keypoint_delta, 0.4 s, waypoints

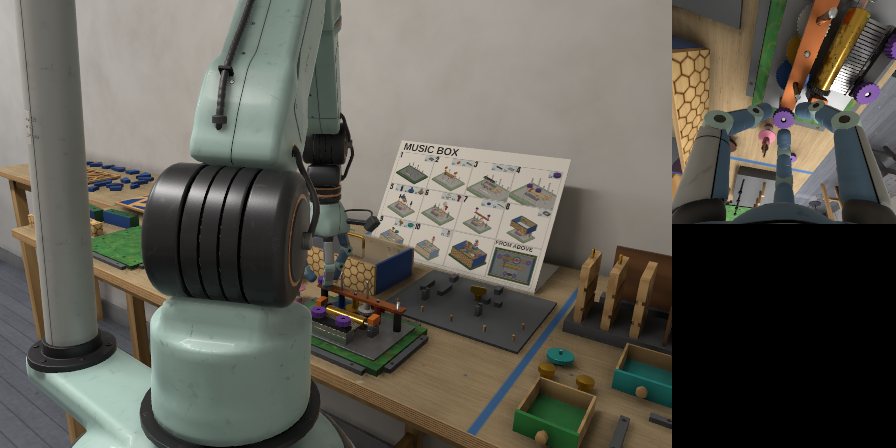R -18 390 904, 0 100 1, -76 0 -65, 32, tips 0 -24 146, 21 12 146, -21 12 146. Base. Camera 466, 0 30 95, 100 -1 0

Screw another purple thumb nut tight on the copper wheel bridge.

R500500500493500493507500507t500506500i495497500m505497500 B500500500
